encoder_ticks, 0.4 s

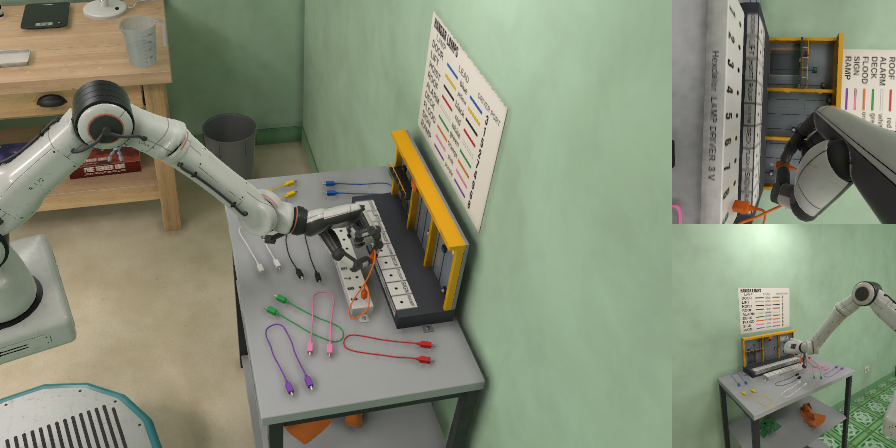R joints 8 44 97 34 -42 -62, 846 -202 898, 43 -73 -54, 90 36 22, 0, tips 25 51 154, 27 79 157, 10 64 89, -14 61 79, -31 60 72. Torso joints 510. Base. Camera 182 -1205 2033, 37 66 -65, 89 -45 4
2138,2550,3156,2440,1570,1339,0,25,51,154,27,79,157,10,64,89,-14,61,79,-31,60,72,510,0,0,2048

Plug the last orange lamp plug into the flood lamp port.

2108,2607,3004,2717,1633,999,0,27,64,148,29,65,149,10,63,89,-15,61,79,-30,59,72,510,0,0,2048
